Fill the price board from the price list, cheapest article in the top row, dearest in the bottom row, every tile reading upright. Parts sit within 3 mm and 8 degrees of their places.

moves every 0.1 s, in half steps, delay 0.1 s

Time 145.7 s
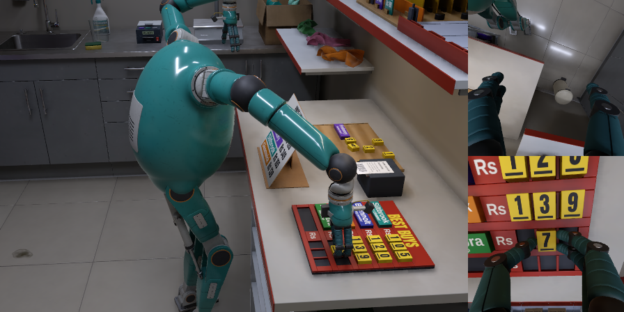C527 R567697510506600501508501400030t500477646i512524647m488524646e510607550 L494636786499600500465500594126t500575645i512426647m488426647e428603811

R512466525500508500500t500495500i500503500m500503500
R525466550500518500500t500495500m500503500
R538470577499528503500
R548474597499532503500i500501500
R555476607501534502500
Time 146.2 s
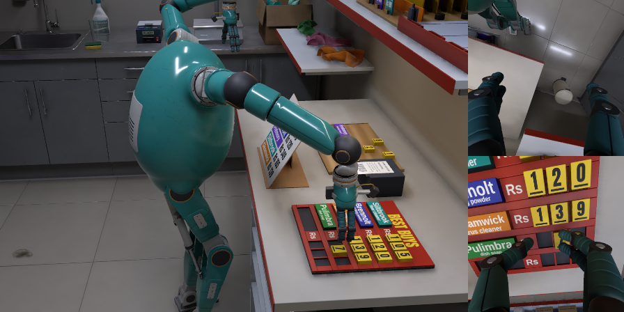C527 R571689517506600501498501400039t500471646i512528647m488528646e506604550 L494636786499600500465500594126t500575645i512426647m488426647e428603811

R554478609501536502500
R555480611501538502500
R555480611501538502500
R557480610501538502500
R557480610503538501500
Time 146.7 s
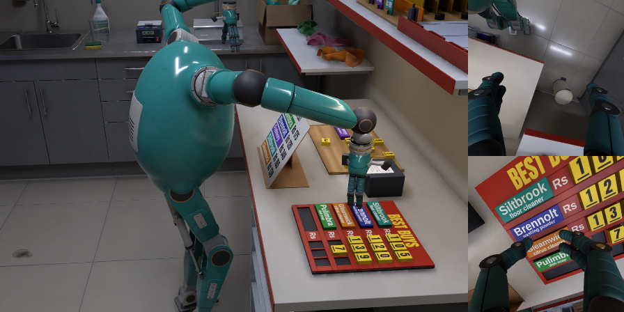C527 R587683549504600499463500407041t500470646i512528647m488528646e513604552 L494636786499600500465500594126t500575645i512426647m488426647e428603811

R555482611503536501500
R555484611501536502500
R555488611501536502500e574508541
R558492612503538501500e578504549
R558494612503538501500
